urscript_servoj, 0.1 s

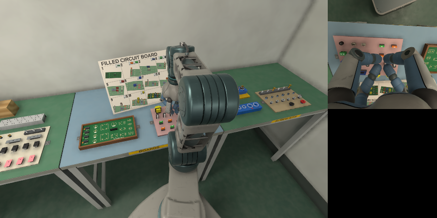R joints 42 -12 -19 127 -1 72 -55, 383 -225 918, 0 1 -100, 90 43 0, 12, tips 0 -15 153, 16 0 152, 0 16 152, -16 0 152. Torso joints 462. Base. Head -37 45. Camera 4 114 1436, 56 -42 -71, -60 -80 0
servoj([0.7350, -0.2087, -0.3374, 2.2205, -0.0133, 1.2622, -0.9544])
rq_move(236)
set_thumb([0.000, -0.015, 0.153])
set_index([0.016, 0.000, 0.152])
set_middle([0.000, 0.016, 0.152])
set_ring([-0.016, 0.000, 0.152])
set_torso([0.462])
set_base([0.000, 0.000, 0.0000])
set_head([-0.6437, 0.7934])

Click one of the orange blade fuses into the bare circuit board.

servoj([0.7509, -0.1948, -0.3149, 2.2125, -0.0026, 1.2468, -0.9507])
rq_move(255)
set_thumb([0.000, -0.014, 0.153])
set_index([0.010, 0.000, 0.150])
set_middle([0.000, 0.010, 0.150])
set_ring([-0.010, 0.000, 0.150])
set_base([0.000, 0.000, -0.0003])
set_head([-0.6419, 0.7935])
